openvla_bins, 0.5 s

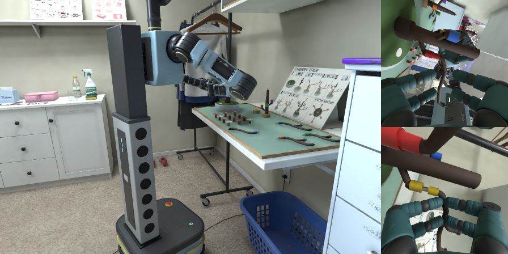R 280 -262 1441, 68 -27 68, -27 -96 -10, 0, tips 19 -10 107, 19 7 107, -19 8 107, -19 -10 107. L 166 -248 1490, 27 22 -94, 25 -95 -15, 24, tips 19 20 109, 19 -20 109, -19 -21 109, -19 20 109. Base. Camera 1168, -3 -96 -29

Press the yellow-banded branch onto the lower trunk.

128 133 131 128 126 128 0 128 128 128 128 128 128 128 128 128 128 128 128 128 128 128 128 128 128 55 128 128 128 128 128 128 128 128 128 128 128 128 128 128 128
